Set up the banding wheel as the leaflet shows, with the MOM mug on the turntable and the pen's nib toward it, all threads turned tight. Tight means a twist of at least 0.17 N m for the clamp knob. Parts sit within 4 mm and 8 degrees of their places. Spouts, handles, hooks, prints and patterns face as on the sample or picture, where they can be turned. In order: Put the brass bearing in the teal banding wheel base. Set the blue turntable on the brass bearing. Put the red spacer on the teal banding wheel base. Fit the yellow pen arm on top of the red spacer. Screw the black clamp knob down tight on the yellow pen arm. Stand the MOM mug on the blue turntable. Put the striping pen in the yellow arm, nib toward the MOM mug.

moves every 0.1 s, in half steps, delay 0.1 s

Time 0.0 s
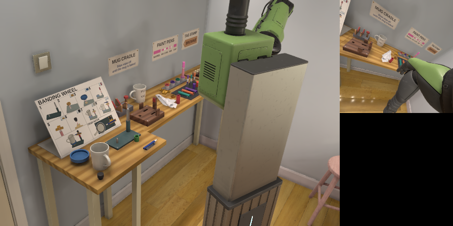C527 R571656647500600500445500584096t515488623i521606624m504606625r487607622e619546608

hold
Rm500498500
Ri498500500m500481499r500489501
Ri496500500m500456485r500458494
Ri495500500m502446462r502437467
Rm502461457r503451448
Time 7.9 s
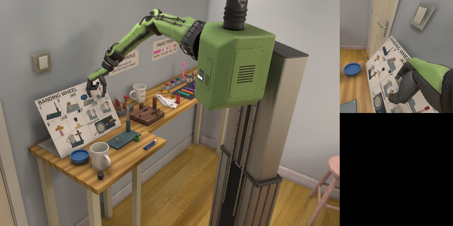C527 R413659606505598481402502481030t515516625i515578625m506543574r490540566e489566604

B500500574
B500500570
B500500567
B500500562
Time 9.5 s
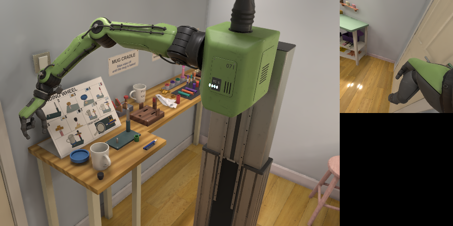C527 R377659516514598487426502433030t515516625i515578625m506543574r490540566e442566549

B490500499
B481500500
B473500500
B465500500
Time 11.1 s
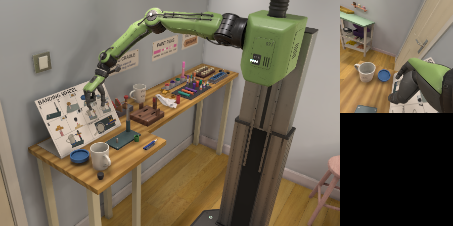C527 R425659584514598486425502433030t515516625i515578625m506543574r490540566e487566614

B433500500
B438500500
B443500500
B447500500
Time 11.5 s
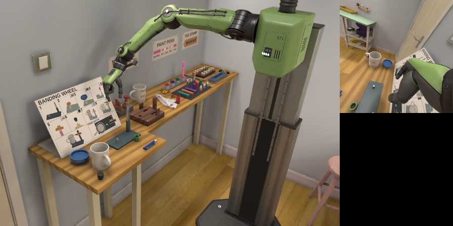C527 R441659607514598486425501433030t515516625i515578625m506543574r490540566e504566637

B453500500
B460500500
B467500500
B474500500
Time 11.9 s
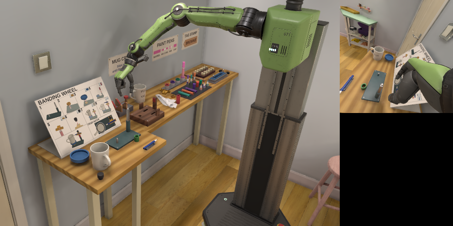C527 R452659622514598486425501433030t515516625i515578625m506543574r490540566e516566654

B482500500
B491500500
B498500495
B500500480
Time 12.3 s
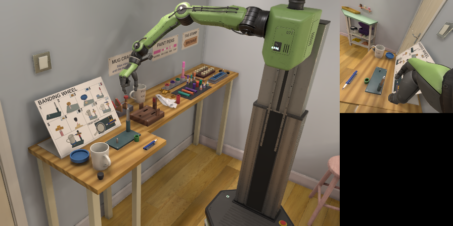C527 R456659628514598486425501433030t515516625i515578625m506543574r490540566e520566660

R499502498 B500500462
R502500506 B500500451
B500500452
B500500465
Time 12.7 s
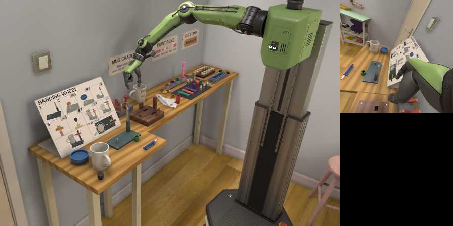C527 R459659648513598485419502442030t515516625i515578625m506543574r490540566e526566671

B500500484
R499500490
R497500492
hold
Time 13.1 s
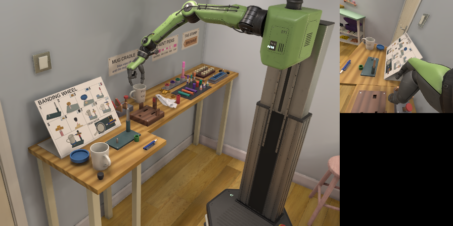C527 R461659655512598484416501446030t515516625i515578625m506543574r490540566e530566678

hold
hold
hold
hold
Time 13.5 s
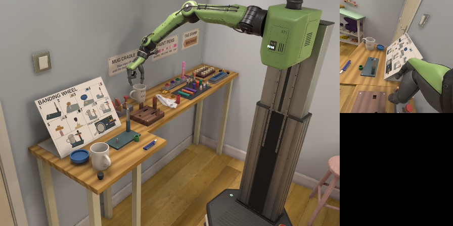C527 R461659656512598484416501446030t515516625i515578625m506543574r490540566e530566678

R508514516499512498500
R515530537500524494500
R522540554499530492500
R526542557499534492500
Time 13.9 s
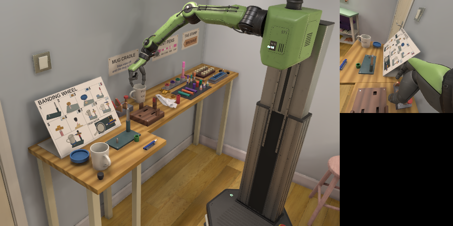C527 R463663660513598483411504455030t515516625i515578625m506543574r490540566e532568679

R529542560501536491500
R531542559503536490500
R533540561504536492500
R536540564504536492500
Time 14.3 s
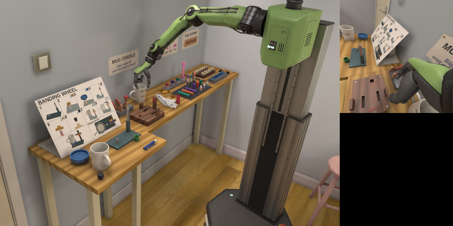C527 R469672673514597480403510480030t515516625i515578625m506543574r490540566e536572684

R539538565504534492500
R543536564504534492500
R545534565506536492500
R550532566506536492500
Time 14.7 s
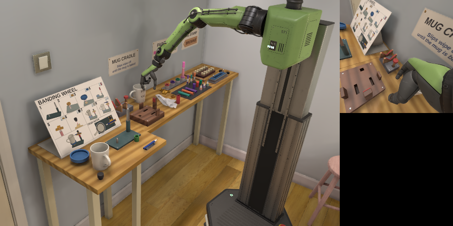C527 R478680687514597478401516506030t515516625i515578625m506543574r490540566e541575688

R550532566504534494500
R550528566501536497500
R549526564500536500500
R550526561501536502500
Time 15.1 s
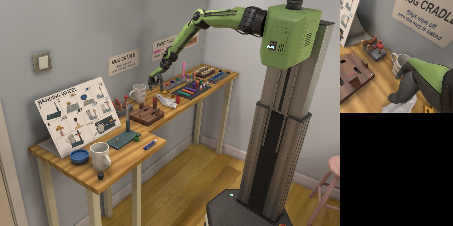C527 R488687701511597476407519532030t515516625i515578625m506543574r490540566e546577692

R549526557503536503500
R548526554508536506500
R544524548511534507500
R540520543513532508500
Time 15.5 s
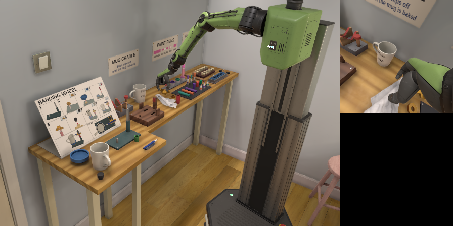C527 R498692713502598478418514556030t515516625i515578625m506543574r490540566e555581696

R539514540516530509500
R541510539518530509500
R546510543513532508500
R552510548510534509500
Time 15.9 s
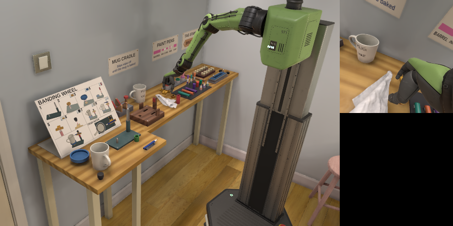C527 R506696722492599490433502574030t515516625i515578625m506543574r490540566e561584698

R551508546506530506500
R543506538502522506500
R525504525501514502500
hold
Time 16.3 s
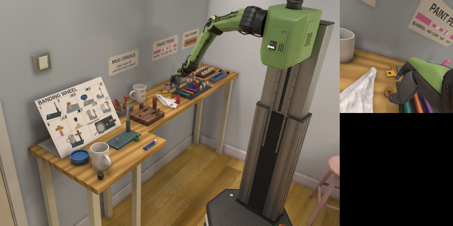C527 R516697732486599495449497586030t515516625i515578625m506543574r490540566e567587700

R502500499
hold
hold
hold
R497518499497496499500
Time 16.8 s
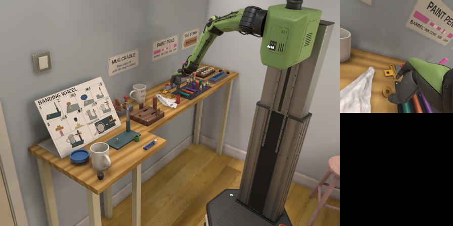C527 R516698732486599496450497586030t515516625i515578625m506543574r490540566e568587700

R493538498493490498500
R495546497494490500500
R494544496496490499500
R494538496498494501500
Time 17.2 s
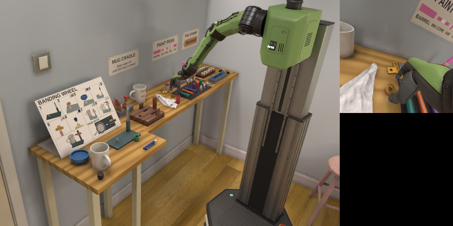C527 R516704732486599492445500584030t515516625i515578625m506543574r490540566e572595698

R494528496
R497514499
R499504498500500500500
hold
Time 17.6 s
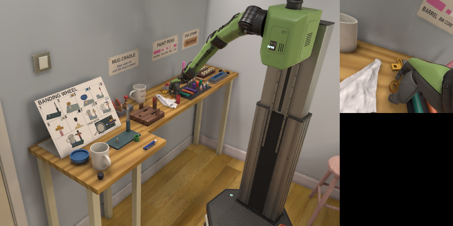C527 R515710731486599490443500582030t514516625i515578625m506543574r490540566e574604695

hold
R498502501500500500500t500505500i500496500
Ri500495500
Rt500506500i500495500
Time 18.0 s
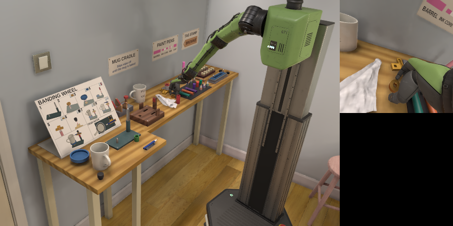C527 R515710731486599490443500582028t515517625i515576625m506543574r490540566e574604695

Rt500506500i500495500
Rt500506500i500495500
Rt500506500i500495500
Rt500507499i500494500
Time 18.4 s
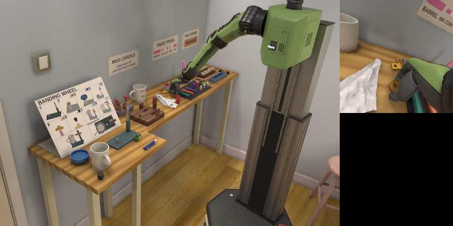C527 R515710730486599490443501582021t515521625i515570626m506543574r490540566e574604695

Rt500508499i500494500
Rt500504499i500498499
Rt500509498i500493498m500500499r500500499
Rt501514497i502488497m500500497r500500497
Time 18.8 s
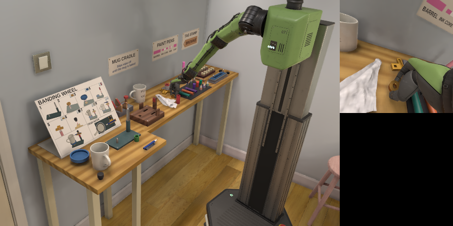C527 R515710731486599490443500582018t515522625i515568626m506543574r490540566e574604695

Rt501517496i502486496
Rm500500497r500500497
Rt501517496i501486496m500500497r500500497
Rm500500497
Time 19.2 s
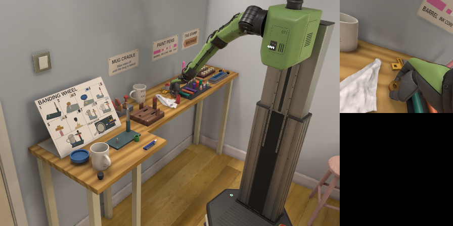C527 R515710731486599490443500582017t515523625i515566625m506544570r490540562e574604695

Rm500500497r500500497
R497498503
R496478501500502500500m500500497r500501497
R492458496502502499500
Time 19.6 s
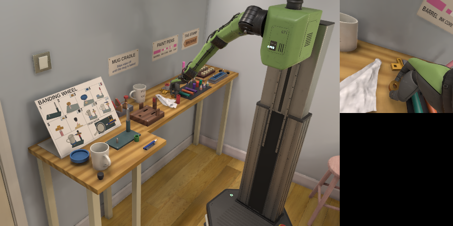C527 R515709731486599490443501582016t515524625i515566625m506544567r490540559e574604695

R483448470505492496500t501512498i502490498m500500497r500501498
R474450443510480492500t500510498i501492498m500501498r500501499
R469456428518476492500t500512497i502490497r500501499
R469464426526478495500t500513497i502488496m500501499r500501499
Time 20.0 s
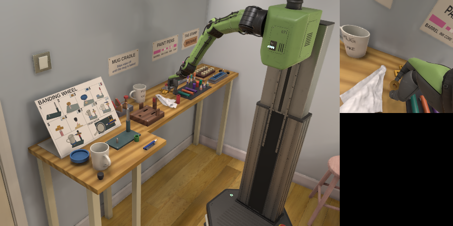C527 R511699723491599495436498577017t515524625i515567626m506544563r490542557e567590699

R474468431528486503500t500514497i502486496r500501499
R478470436530494507500t501515496i502485496
R478468436529500509500
R474464431527502512500
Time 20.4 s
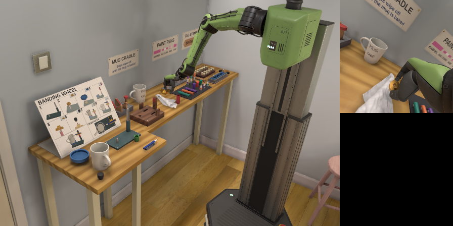C527 R505692710489598515430481569017t515525624i515567625m506545563r490543556e559584698

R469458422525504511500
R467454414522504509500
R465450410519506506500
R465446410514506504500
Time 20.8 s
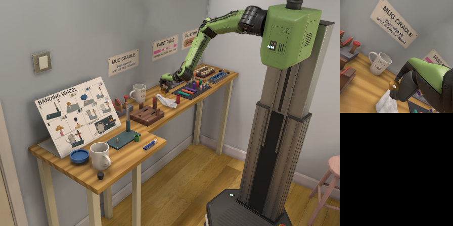C527 R498683693483593532434465566017t515525624i515567625m506545563r490543556e558590695

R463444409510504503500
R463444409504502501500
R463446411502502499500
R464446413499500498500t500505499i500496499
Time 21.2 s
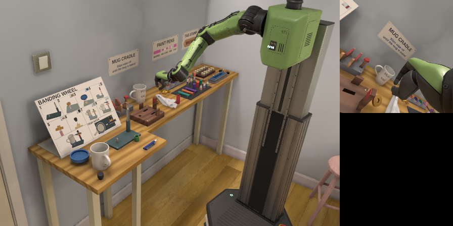C527 R490672674482591538436460566000t516537621i517554622m506545563r490543556e555599689

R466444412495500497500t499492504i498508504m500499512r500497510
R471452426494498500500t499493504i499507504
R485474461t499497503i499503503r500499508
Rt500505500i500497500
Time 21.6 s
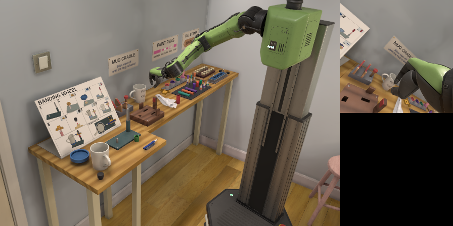C527 R484661657483592535436463567005t515532624i516560625m506543573r490540565e551606681

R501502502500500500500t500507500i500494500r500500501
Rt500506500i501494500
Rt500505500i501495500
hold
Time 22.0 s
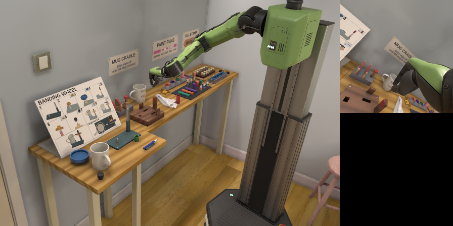C527 R484661657484592535436463567000t515539625i516554626m506544574r490540566e550606681

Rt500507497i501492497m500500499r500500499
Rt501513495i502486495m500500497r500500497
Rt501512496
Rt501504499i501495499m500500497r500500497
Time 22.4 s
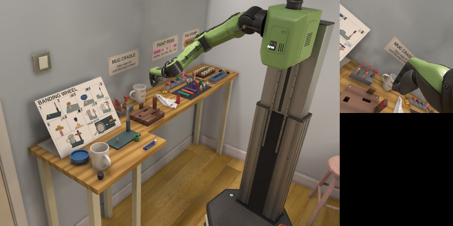C527 R484661657484592535436463567000t515541624i517551626m506544572r490540564e550606681

Ri501496499m500500497r500500497
Rm500500497 B500500495
Rt501504498m500500497r500501498 B500500481
B500500466
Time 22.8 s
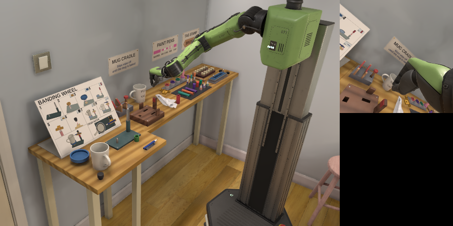C527 R484661658484592536436463567000t515541624i517552626m506544569r490540561e551606681

B500500461
Rm500500501 B500500471
Rt500504499i500497499m500500501
hold
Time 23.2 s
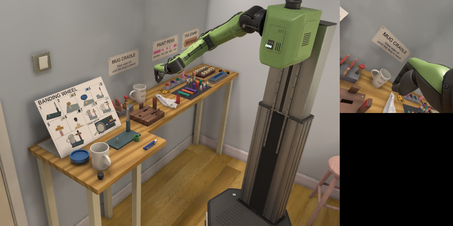C527 R490661673487592537443463573000t515540624i517551626m506544568r490541560e558606689

Ri501497499
hold
hold
Rt500504499i500499500m500500501r500500501
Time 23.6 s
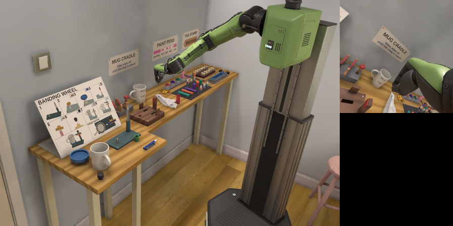C527 R489661672487592537443463573000t514539624i518550625m506544568r490541560e558606689

Ri500500499m500500502r500500502
Rt500505498i500498499
Rm500499500
Rm500500499r500500499
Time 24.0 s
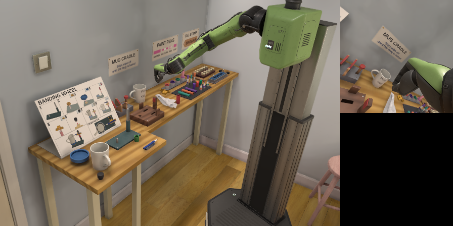C527 R489661672487592537443463573000t514541624i517552625m506544570r490541562e558606689

Rt501504499
R504510501494492508500t501498500i500502500r500499500
R511522502486484515500t500486501i498515502m500500503r500499503
R515530506480478517500t500476501i498525501m500500505r500499505
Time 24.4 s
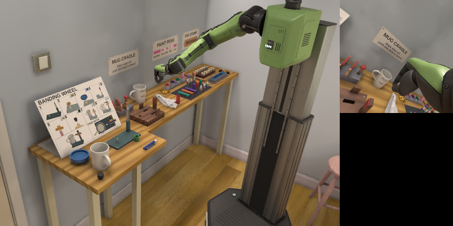C527 R490663672482592534441463572000t515539624i517553626m506544569r490541561e559605690

R515536508477476512500t500478500i499523500r500500504
R511544509475476506500
R508548510472478499500i499505499
R503552514471480495500i499501499
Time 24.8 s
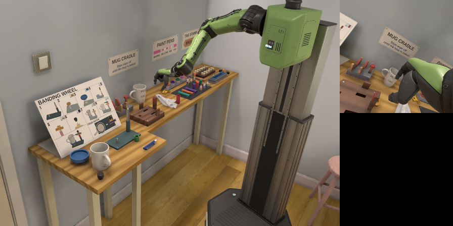C527 R492671673471595513432470567031t515516624i516578626m506544574r490540566e559591698

R499552517471482489500
R496550520474482486500t500501500
R494546521476480485500
R492538520478480486500i500499500
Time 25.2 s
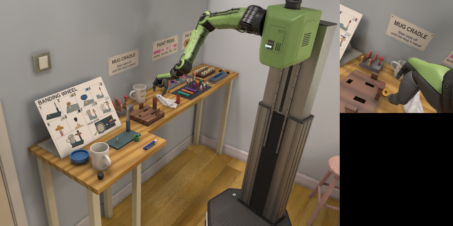C527 R492682676478597490421489561031t515515624i515579625m506544574r490540566e556582699

R491530518479480488500
R491526518475482489500
R494524519474482492500
R492524520472484499500
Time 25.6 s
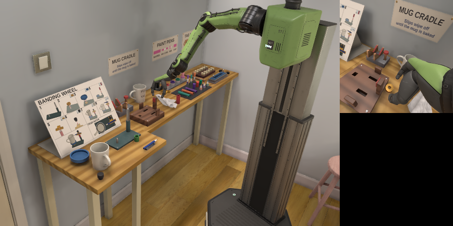C527 R490688680489595471413505550030t515516624i515578625m506544574r490540566e557582700

R493526522472488503500
R494530525472492510500
R493534528472494516500
R492538526477498518500
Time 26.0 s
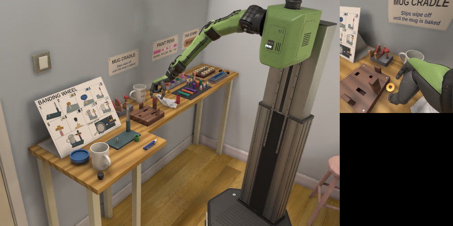C527 R489694685489587452409511541030t515516624i515578625m506544574r490540566e564594700

R495538523482500521500
R496526514490500514500
R499512504
R499502503501500502500
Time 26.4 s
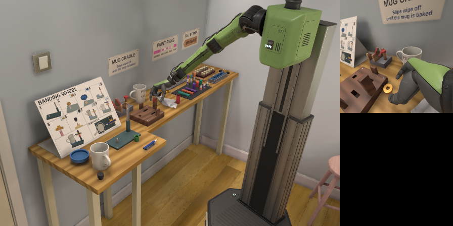C527 R488700688479579442408504539030t515516624i515578625m506544574r490540566e569610692

hold
hold
R492516488501508502500
R485532475501514502500
